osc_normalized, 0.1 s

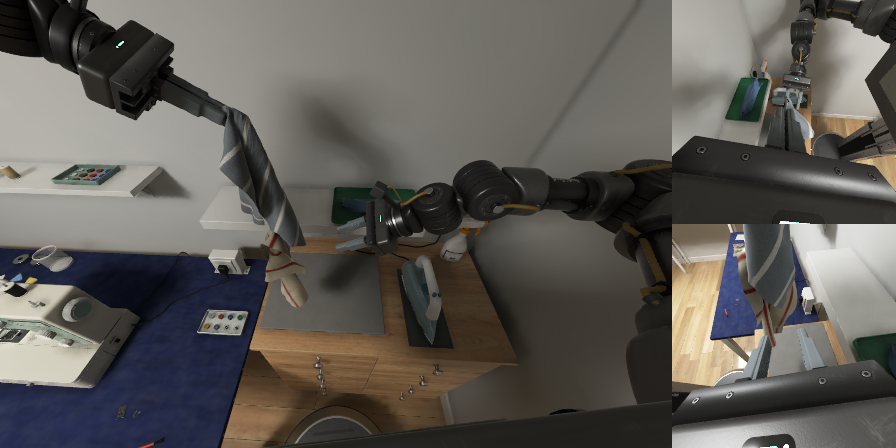R 469 -52 1257, 22 80 -56, 97 -14 17, 38. L 486 133 1530, 3 -83 -55, -96 14 -26, 2. Base. Head -5 45. Camera 131 -7 1645, 70 -6 -71, -9 -100 0

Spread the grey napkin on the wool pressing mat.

[0.000, 0.000, 0.000, 0.000, 0.000, 0.000, 0.31, 0.000, 0.000, 0.000, 0.000, 0.000, 0.000, 0.95, 0.000, 0.000, 0.000, 0.000, 0.000]
